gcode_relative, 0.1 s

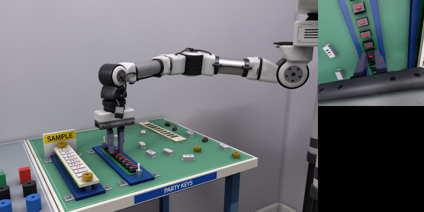R 707 444 859, 0 0 -100, 58 81 0, 19. Base. Camera 239 1177 1186, 39 -89 -22, -92 -40 -1

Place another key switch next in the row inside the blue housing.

G91 G1 X0.0 Y0.0 Z-1.8 A0.0 B0.0 C0.0 S11.0
